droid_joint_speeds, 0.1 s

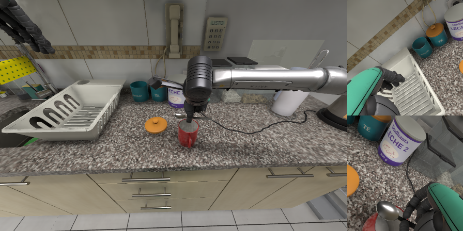R joints 113 38 -95 120 -114 92 -84, 471 -72 1027, 0 -1 -100, 96 -26 0, 0, tips 17 36 106, 19 54 107, 7 45 62, -10 42 56, -22 42 51. L joints 148 73 -93 112 98 -98 40, 409 292 1258, 0 0 -100, -100 0 0, 96, tips 15 12 123, 21 -106 124, 4 -106 125, -13 -107 122, -28 -104 102. Torso joints 245. Camera 144 -2 1308, 78 -2 -63, -3 -100 0

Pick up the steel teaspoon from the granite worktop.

[-0.14, 0.03, -0.13, 0.02, -0.20, -0.12, 0.06, 1.00, 0.000, 0.000, 0.000, 0.000, 0.000, 0.000, 0.000, 0.000, 0.000, 0.000, 0.000, 0.000, 0.000, 0.000, 0.000, 0.00, 0.00, 0.00, 0.00, 0.00, 0.00, 0.00, 0.00, 0.000, 0.000, 0.000, 0.000, 0.000, 0.000, 0.000, 0.000, 0.000, 0.000, 0.000, 0.000, 0.000, 0.000, 0.000, 0.000]
